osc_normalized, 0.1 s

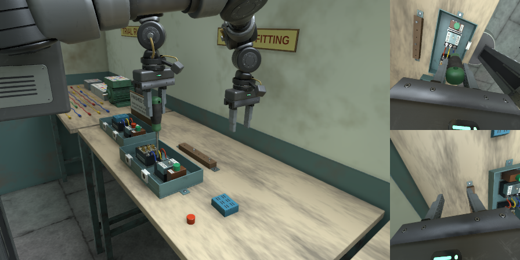R 618 -149 982, 0 0 -100, -100 -7 0, 54. L 370 -53 1043, 1 0 -100, -98 -17 -1, 34. Camera 73 -736 1272, 50 78 -36, 85 -53 2

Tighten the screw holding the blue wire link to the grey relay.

[0.000, 0.000, 0.000, 0.000, 0.000, 0.000, 0.01, -0.002, -0.003, -0.024, 0.001, 0.000, 0.077, 0.99]
